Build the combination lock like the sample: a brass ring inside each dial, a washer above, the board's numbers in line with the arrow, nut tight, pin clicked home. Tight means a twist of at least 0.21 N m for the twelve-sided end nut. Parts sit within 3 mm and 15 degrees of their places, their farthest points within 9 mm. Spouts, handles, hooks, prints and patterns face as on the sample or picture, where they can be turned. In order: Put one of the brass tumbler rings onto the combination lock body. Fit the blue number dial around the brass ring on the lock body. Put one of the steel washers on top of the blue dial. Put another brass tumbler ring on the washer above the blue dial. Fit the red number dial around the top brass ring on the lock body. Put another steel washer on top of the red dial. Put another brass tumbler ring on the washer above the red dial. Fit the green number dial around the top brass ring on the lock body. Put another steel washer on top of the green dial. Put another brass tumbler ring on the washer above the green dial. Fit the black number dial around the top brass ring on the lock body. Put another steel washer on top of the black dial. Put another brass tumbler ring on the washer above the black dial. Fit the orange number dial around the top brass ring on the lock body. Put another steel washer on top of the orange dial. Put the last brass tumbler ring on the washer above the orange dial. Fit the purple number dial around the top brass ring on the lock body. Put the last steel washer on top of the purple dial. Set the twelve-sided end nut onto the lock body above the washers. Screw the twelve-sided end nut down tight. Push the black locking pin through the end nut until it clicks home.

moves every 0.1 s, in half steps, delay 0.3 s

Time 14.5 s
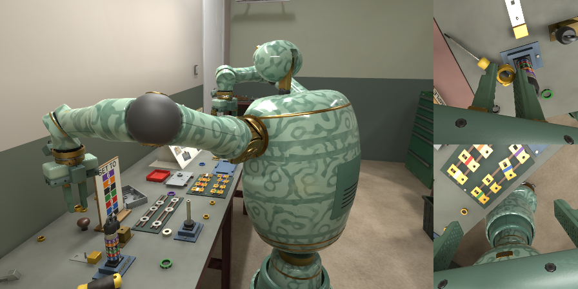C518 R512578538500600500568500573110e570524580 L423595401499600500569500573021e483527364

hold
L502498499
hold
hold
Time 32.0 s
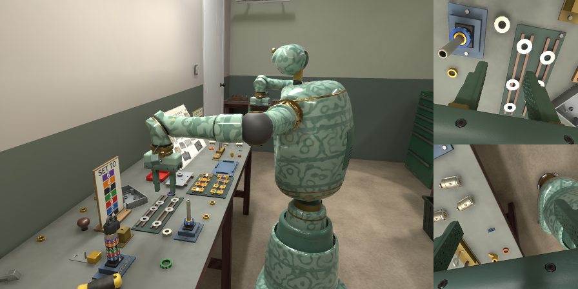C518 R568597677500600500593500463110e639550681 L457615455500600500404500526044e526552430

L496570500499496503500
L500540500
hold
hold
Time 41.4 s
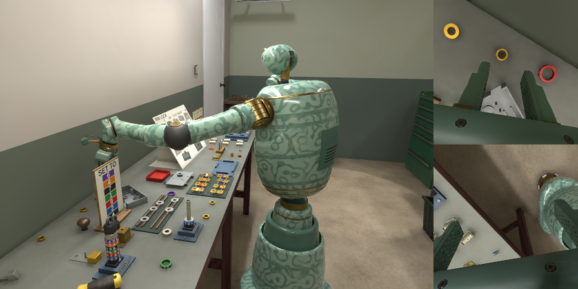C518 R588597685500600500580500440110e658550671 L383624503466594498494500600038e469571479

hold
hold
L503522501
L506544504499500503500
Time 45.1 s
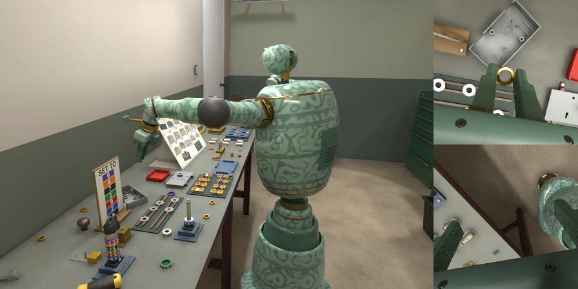C518 R589597685500600500580500440110e658550671 L432600490465593510527500596020e510540443

L515500456
L504500483497502499500
hold
hold
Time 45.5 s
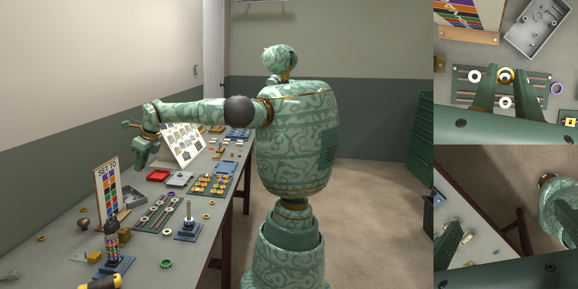C518 R589597685500600500580500440110e658550671 L436600475466593513534499594020e522541439

B500499501
B498495510
B494486527
B491476546
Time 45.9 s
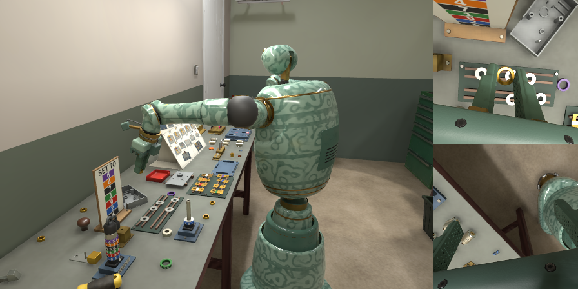C518 R588597685500600500580500440110e658550671 L436600474467593512534500594020e521540439

B489468558
B489466562
B489469558
B491475547
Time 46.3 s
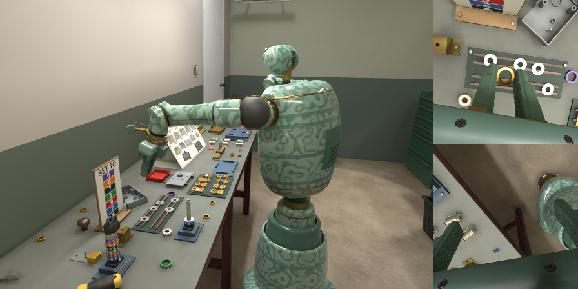C518 R582597687500600500585500448110e652550682 L450600463466594509525500597020e542540436

B494484529
hold
hold
hold
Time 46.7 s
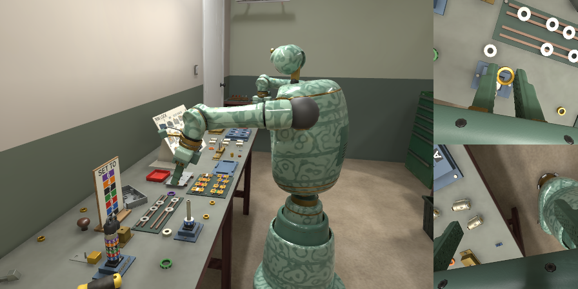C518 R572597690500600500592500462110e642550694 L475599449464593504510500599020e567540436

hold
hold
hold
hold
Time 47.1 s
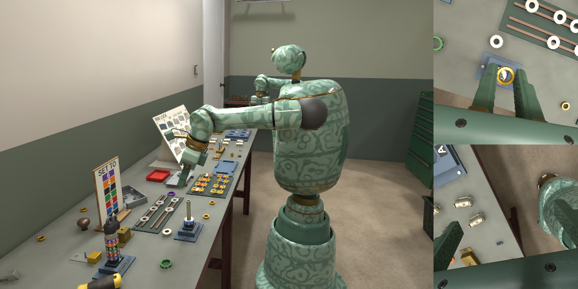C518 R571597690500600500593500462110e642550694 L476600448465594503509500600020e567540436

hold
hold
hold
hold
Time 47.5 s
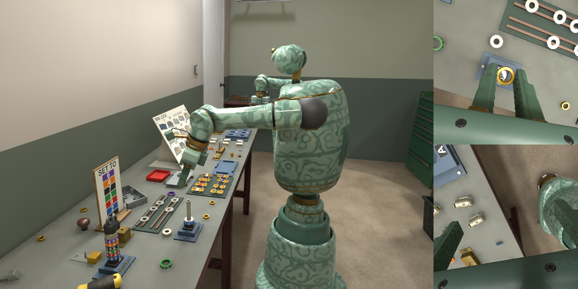C518 R571597690500600500593500462110e642550694 L476600448465593503509500600020e567540436

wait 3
L515520501
L530542499
L527556498
L516558498
L506558500e494520496
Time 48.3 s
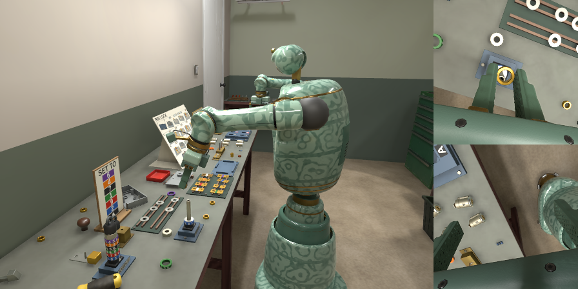C518 R571597690500600500593500462110e642550694 L480605448465593503509500600020e570541436

L502558499e490522495
L502568499e483522496
L502574499e480522497
L502562499e482518498
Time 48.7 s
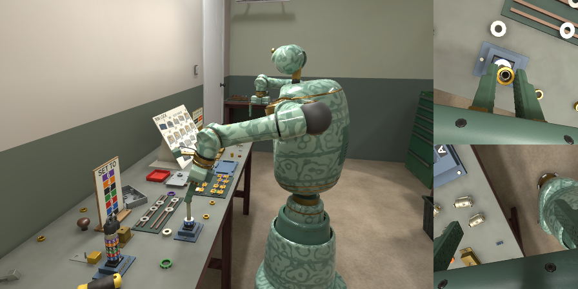C518 R571597690500600500593500462110e642550694 L481616448465593504510500600020e569544435

L501540497e487512499
L502518499e493506498
L502504499499500498500
hold
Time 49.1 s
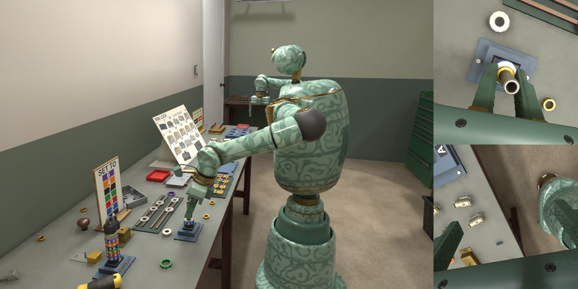C518 R571597690500600500593500462110e642550694 L481629448465593504510500600020e566548434

hold
L502500499499500498529
L502496499500500494500
L502470499500498494500
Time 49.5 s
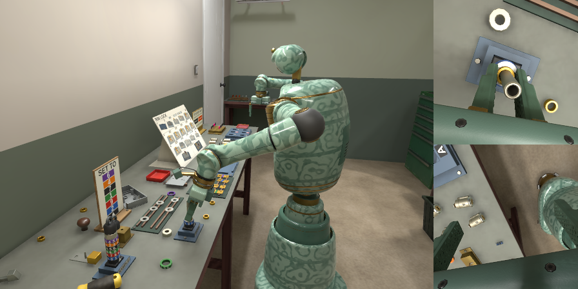C518 R571597690500600500593500462110e642550694 L481629448465594503510500600020e566548434

L502440499500496494500
L501412502499490492500e508472505
L497402508501486491500e500468506
L479412525501482491500e479468506
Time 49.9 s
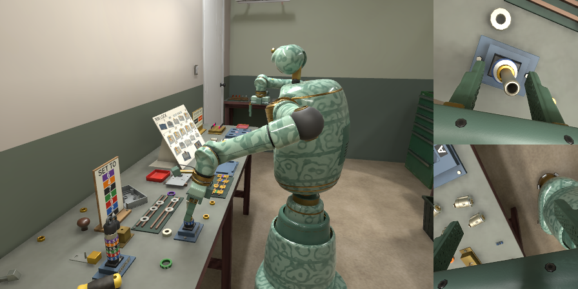C518 R571597690500600500593500462110e642550694 L482623448469595503508500600049e566545435

L460428547502480493500e446476505
L442452567502480493500e419490507
L436470573502482493500e405504510
L443482569501484491500e411514512
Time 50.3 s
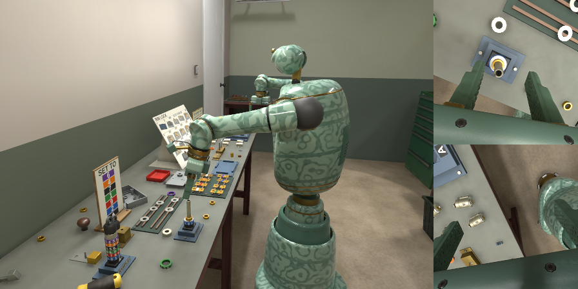C518 R571597690500600500593500462110e642550694 L476604454475597499494500600049e561539436

L456484553502488493500e428520512
L475490531e459514509
L492496512500498500500
L501500502
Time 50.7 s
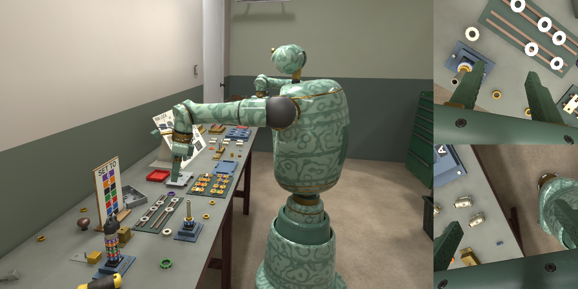C518 R571597690500600500593500462110e642550694 L465600467481598497484500599049e543541438

hold
B500500499
B501502492
B502505480
B503509465
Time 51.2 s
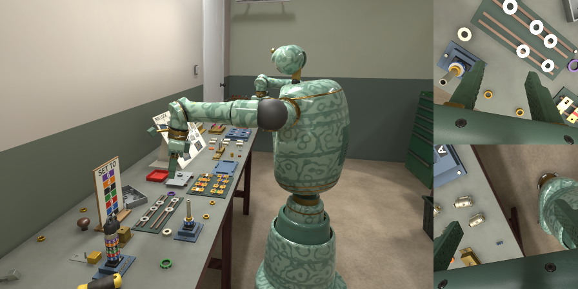C518 R571597690500600500593500462110e642550694 L465600467481598497484500599049e541542439

B504513451
B506516439
B507518431
B508519426
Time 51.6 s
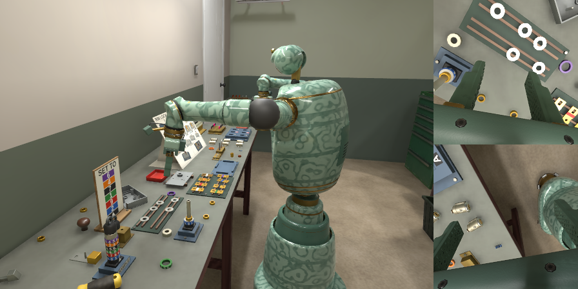C518 R581597691500600500589500454110e652550688 L455600479480598499493500600049e529542443

B508520424
B508519425
B507518429
B506516437
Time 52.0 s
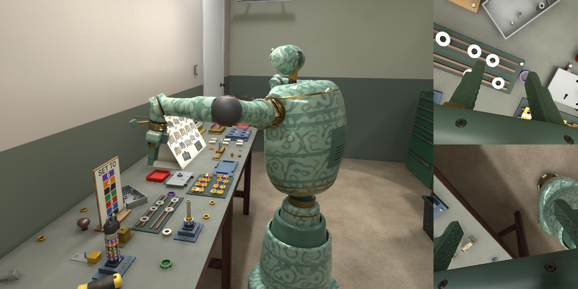C518 R600597690500600500579500439110e672551672 L438600504480598502511500599049e501542458

B505514448
B504510461
B502506475
hold
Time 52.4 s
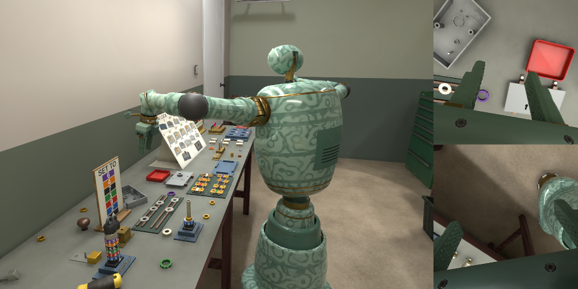C518 R622597684500600500564500423110e687551654 L424600536481598506532500595049e479542475

hold
hold
hold
hold
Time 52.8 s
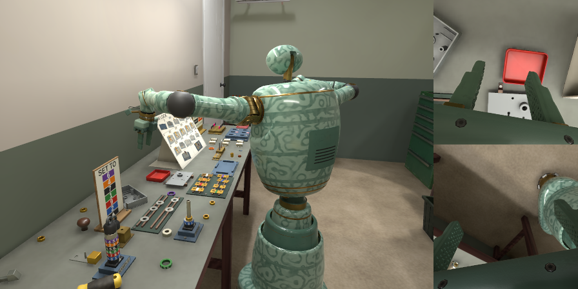C518 R627597682500600500561500421110e690551650 L423600543482598507536500593049e474542480

hold
L481512488
L457528478
L437540468
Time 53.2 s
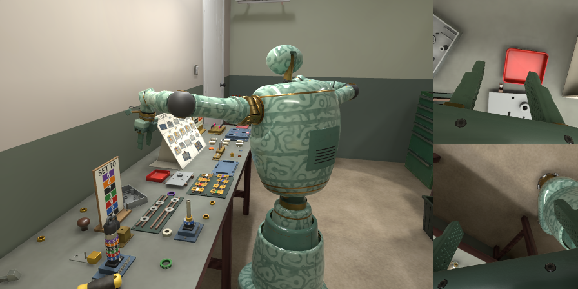C518 R627597682500600500561500421110e690550650 L423600543482598507536500593049e474542480

L428546461
L424548458
L422548459
L422548459
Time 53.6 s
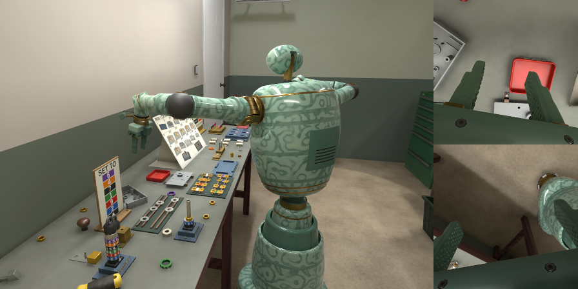C518 R626597682500600500561500421110e690551650 L411608537482598507536500593049e472545482

L423550461
L430556462
L439564468
L460564479
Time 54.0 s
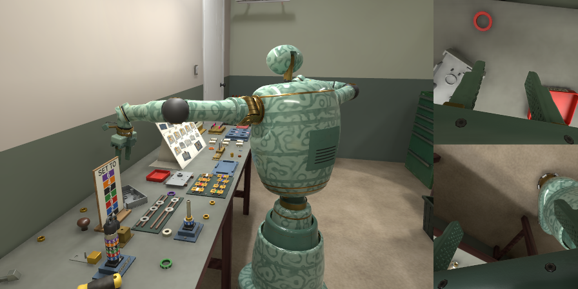C518 R626597682500600500561500421110e690551650 L397617530483598507536499593049e466551488

L481556490
L494532496
L499512498499500503500
hold
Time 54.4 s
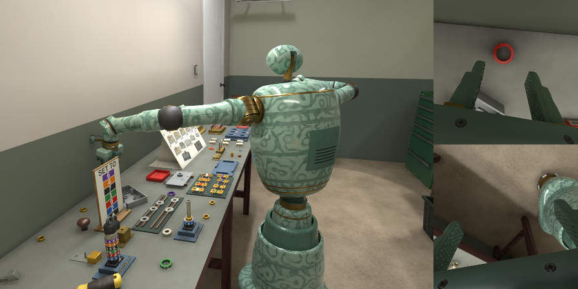C518 R626597682500600500561500421110e690551650 L386631525483598507536499593049e462558495

hold
L493520503500486500500
L485542506500474500500
L488550507500478500500
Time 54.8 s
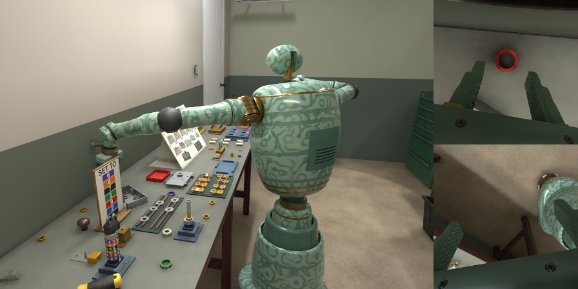C518 R626597682500600500561500421110e690550650 L386632525482598507536500593049e461559495

L494540502501490502500
L500522500
hold
L502500499
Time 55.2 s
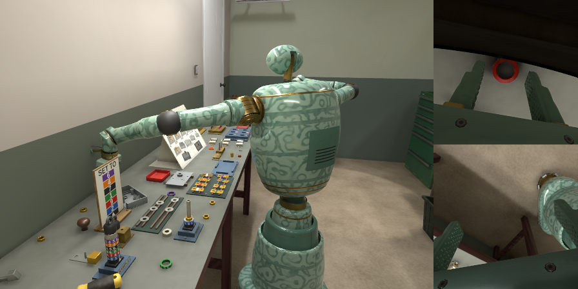C518 R626597682500600500561500421110e690551650 L384640526481598504524500597049e459564500

hold
L501500497500500500460
L499500498500500500460
L500498500500500500462
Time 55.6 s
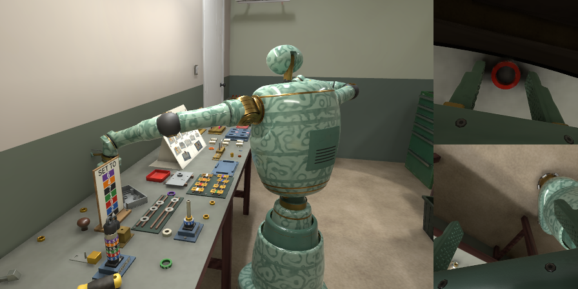C518 R626597682500600500561500421110e690550650 L384642526480598505523500597049e459564500

hold
L500494500
L500472500
L502446499500496500500
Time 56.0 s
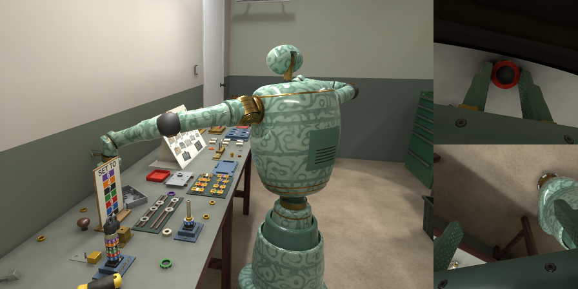C518 R626597682500600500561500421110e690550650 L384642526480598505523500597033e459564500

L511422502500488500500
L521410505501482497500
L536410510501478497500
L550416513499476498500
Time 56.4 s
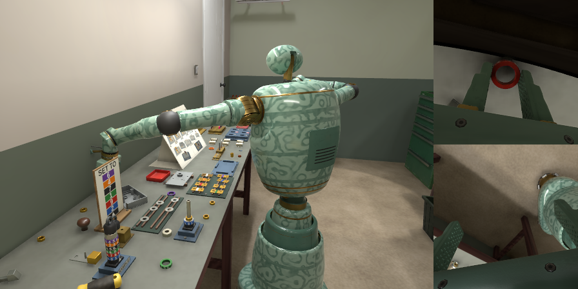C518 R626597682500600500561500421110e690550650 L384635526480598504521500598033e461560497

L561420515500476500500e527466458
L565422518502476499500
L565424518501476497500
L562426517499476498500
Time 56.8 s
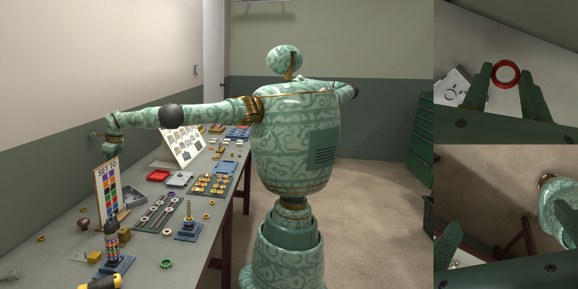C518 R626597682500600500561500421110e690551650 L392617528479598501505500600033e466552489

L555436515499480498500
L543452512501484497500
L524474508
hold
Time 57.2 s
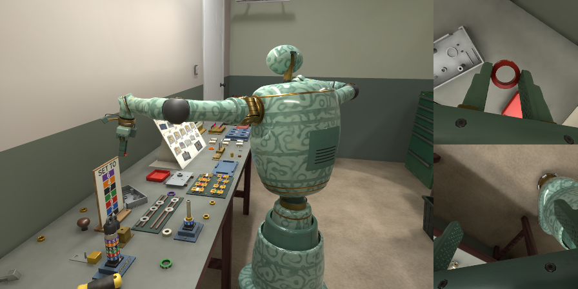C518 R626597682500600500561500421110e690551650 L405601531479598497488500599033e471546483

hold
hold
hold
hold
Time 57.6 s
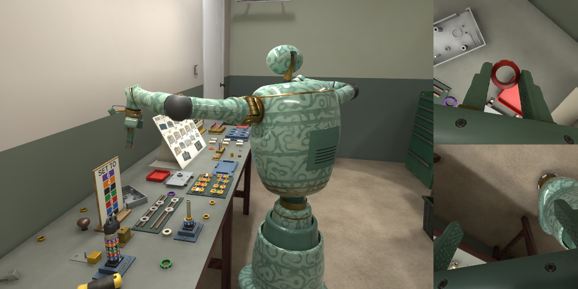C518 R626597682500600500561500421110e690551650 L409596533480598497483500599033e471545483

B501499503
B502495510
B505489522
B508483534
B511478545
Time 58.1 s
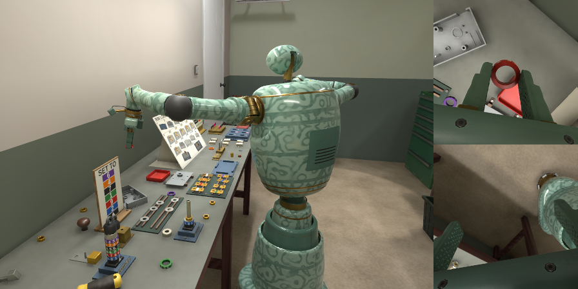C518 R625597684500600500562500422110e689551651 L410597530480598497481500598033e472545482

B513473555
B515469564
L502498499 B517466571
B518463576
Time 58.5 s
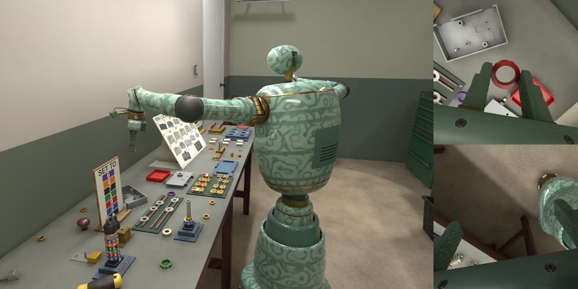C518 R613597694500600500571500429110e680551670 L418597517481598494470500595033e486545476

B520462580
B520461582
B521461582
B520461580
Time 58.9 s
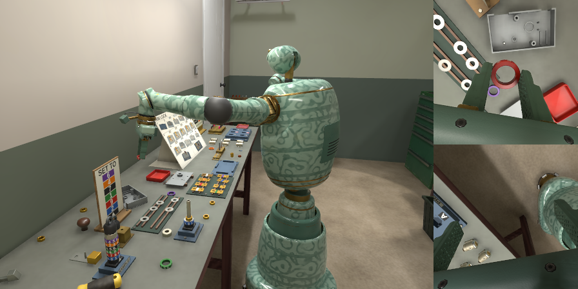C518 R586597711500600500586500449110e660551701 L439596492483598490448499585033e512545469

B519463576
B517466571
B515470564
B513474555
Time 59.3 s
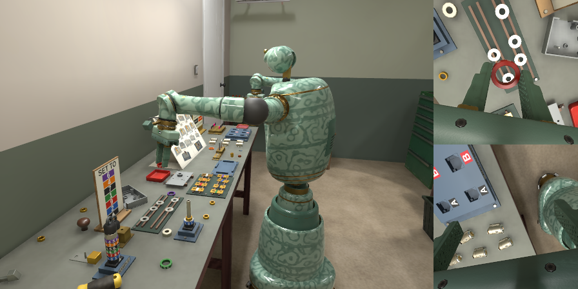C518 R560597720500600500594500467110e631551728 L461596476485598487432500573033e540545468

B510479544
B508484533
B505489521
B502495510
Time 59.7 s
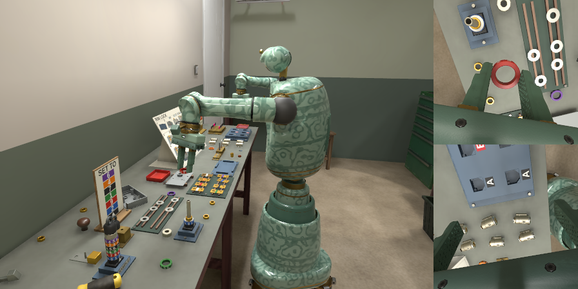C518 R538597723500600500599500483110e607551742 L480596466487598484421500561033e560545471

hold
hold
hold
hold
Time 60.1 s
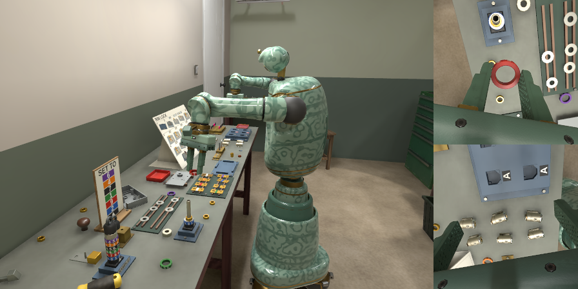C518 R533597723500600500599500487110e600551745 L485596464488598484418500558033e564545472

L495502481
L487508456
L480514435
L477516428
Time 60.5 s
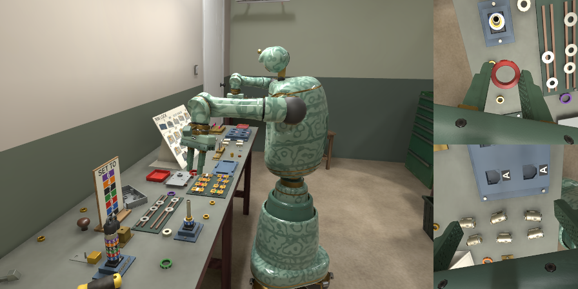C518 R533597723500600500599500487110e601551745 L484597461488598484418500558033e564545472

L480512435
L485508450
L493504471
hold
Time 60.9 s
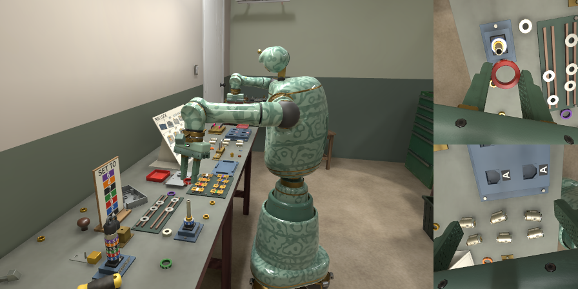C518 R533597723500600500599500487110e601551745 L480600448489598485418500558033e558549472

hold
hold
L507526508499498498500
L514556514499496498500
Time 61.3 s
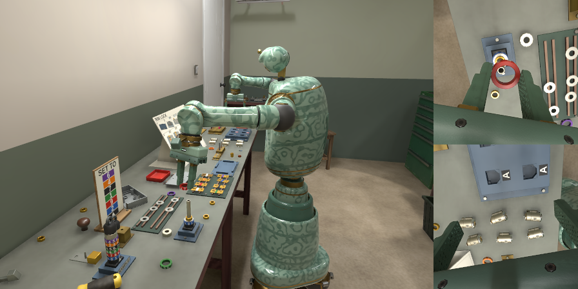C518 R533597723500600500599500487110e601551745 L479600445488598484418500558033e556551473

L513582512
L507594506
L503592501
L500580500
